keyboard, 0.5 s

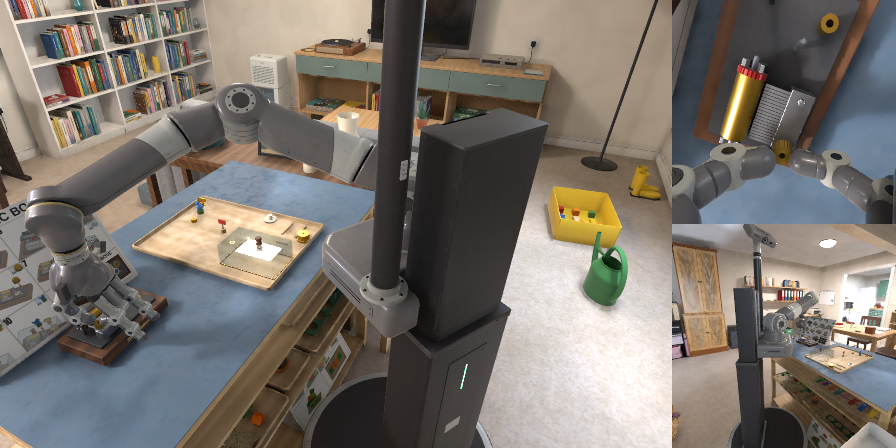R -513 685 679, -1 100 0, 100 1 -6, 10, tips 0 -19 158, 30 107 171, 0 14 160, -30 106 171. Base. Camera 1566, 0 54 84, 100 0 0

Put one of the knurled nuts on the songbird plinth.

> f3 x10 thumb 0 3 -2 middle 0 -6 -4 ring 0 1 0
